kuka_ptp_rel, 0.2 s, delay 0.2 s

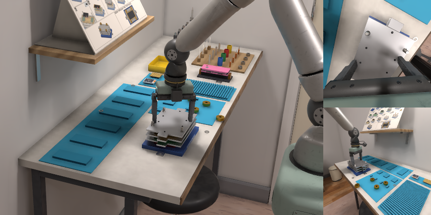R joints 15 28 7 113 -5 39 55, 500 -80 73, 0 0 -100, -87 -49 0, 105. Torso joints 536. Camera 67 1387 839, 28 -86 -43, -94 -33 5

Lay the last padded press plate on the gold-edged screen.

PTP_REL {A1 0.06, A2 -0.80, A3 0.06, A4 -0.30, A5 0.20, A6 1.12, A7 -0.17}
GRIP(101.8)
